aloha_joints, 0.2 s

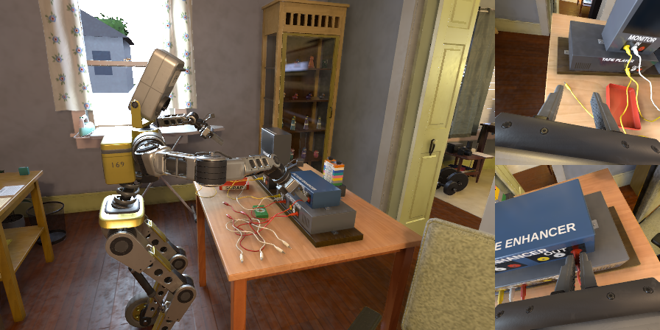R joints 103 62 -110 98 -121 48 55, 596 -341 935, 70 -4 -71, -7 -100 0, 10. L joints 107 97 -99 123 -99 49 15, 454 366 999, 74 -20 -64, -26 -96 0, 47. Torso joints 349. Base. Camera 27 -1261 1409, 33 89 -31, 94 -34 2
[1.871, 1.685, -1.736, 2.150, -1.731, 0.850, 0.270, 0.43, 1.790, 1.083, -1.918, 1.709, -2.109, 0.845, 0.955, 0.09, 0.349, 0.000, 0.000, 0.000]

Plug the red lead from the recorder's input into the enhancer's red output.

[1.871, 1.685, -1.736, 2.150, -1.732, 0.849, 0.271, 0.43, 1.789, 1.085, -1.918, 1.712, -2.117, 0.843, 0.958, 0.22, 0.349, 0.000, 0.000, 0.000]
